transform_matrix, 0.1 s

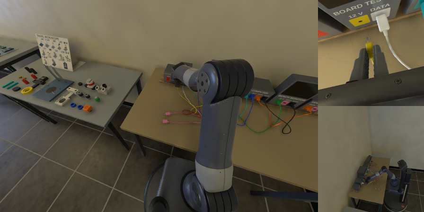R 629 226 66, 50 0 -87, 1 -100 1, 11. Base. Camera 13 177 592, 58 19 -79, 31 -95 0
matrix: 0.867 0.012 0.497 0.629 0.017 -1.000 -0.004 0.226 0.497 0.012 -0.868 0.066; gripper: 0.011
base: 0.000 0.000 0.000

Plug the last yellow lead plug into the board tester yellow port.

matrix: 0.866 0.018 0.500 0.645 0.018 -1.000 0.003 0.226 0.500 0.006 -0.866 0.060; gripper: 0.000
